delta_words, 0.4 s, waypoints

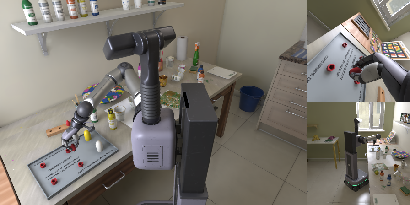R -402 687 666, 0 100 1, -87 0 -50, 14, tips 13 25 105, 20 50 105, 5 53 106, -8 36 47. Base. Camera 784, -1 55 83, 100 2 0

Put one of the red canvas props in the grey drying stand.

R right 29 down 26 near 38 ccw 10 close 14t500511497i499494498m500493497r500500500 B500500500
